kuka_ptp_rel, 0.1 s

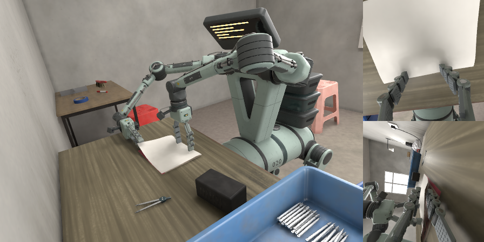R joints 92 39 -128 66 20 70 149, 624 -95 37, -6 99 -15, 1 -15 -99, 16. L joints 112 20 -113 107 106 -70 83, 470 7 15, 0 0 -100, 6 -100 0, 80. Torso joints 214. Camera 826 748 454, -40 -83 -38, -87 48 -13

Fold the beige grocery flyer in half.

R: PTP_REL {A1 0.93, A2 1.33, A3 -0.22, A4 0.13, A5 -0.62, A6 1.18, A7 0.65}
L: PTP_REL {A1 0.43, A2 0.16, A3 0.41, A4 0.09, A5 0.44, A6 -0.47, A7 -0.07}
L: GRIP(79.4)
